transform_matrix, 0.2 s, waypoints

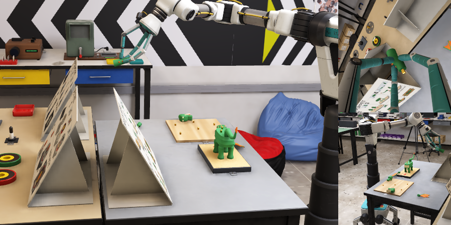R 682 -479 342, 63 -12 -77, -75 15 -64, 13, tips 0 -8 196, 14 8 199, -13 7 199. Base. Camera 1407 1280 709, -45 -85 -29, -89 46 3
matrix: -0.193 -0.754 0.628 0.682 -0.981 0.149 -0.123 -0.479 -0.001 -0.640 -0.769 0.342; gripper: 0.013; thumb: 0.000 -0.008 0.196; index: 0.014 0.008 0.199; middle: -0.013 0.007 0.199
base: 0.000 0.000 0.000

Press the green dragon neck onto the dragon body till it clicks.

matrix: -0.193 -0.753 0.629 0.681 -0.981 0.148 -0.124 -0.479 0.000 -0.641 -0.767 0.343; gripper: 0.029; thumb: 0.000 -0.003 0.195; index: -0.030 -0.003 0.177; middle: 0.030 -0.002 0.178
base: 0.016 -0.005 0.099
